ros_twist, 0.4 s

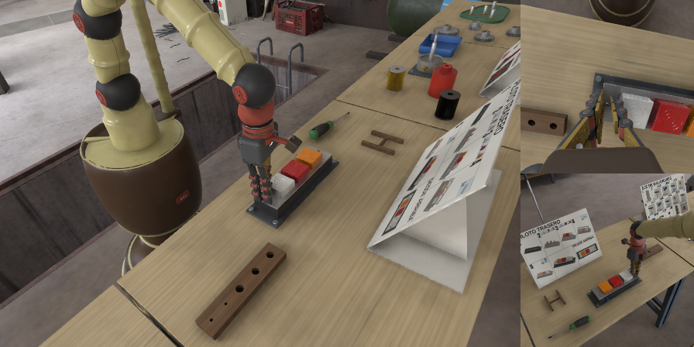R 613 -21 65, 0 0 -100, -21 98 0, 12. Base. Camera 1005 -461 628, -51 56 -65, 78 62 -8

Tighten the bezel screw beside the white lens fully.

twist: {linear: {x: 0.003, y: 0.001, z: 0.026}, angular: {x: 0.00, y: -0.03, z: -0.04}}
gripper: {position: 0.023}
cmd_vel: {linear: {x: 0.000, y: 0.000}, angular: {z: 0.000}}
